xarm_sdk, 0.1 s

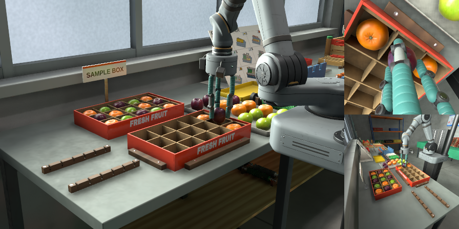R 435 15 72, 0 0 -100, -19 -98 0, 46. Base. Camera -337 1021 497, 66 -67 -33, -71 -71 1
arm.set_servo_cartesian([434.8, 15.3, 71.8, 180.0, 0.0, -10.9])
arm.set_gripper_position(308)
base.move(0.0, 0.0, 0.0)

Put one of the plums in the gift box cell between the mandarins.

arm.set_servo_cartesian([434.4, 15.8, 59.3, 180.1, 0.1, -10.9])
arm.set_gripper_position(297)
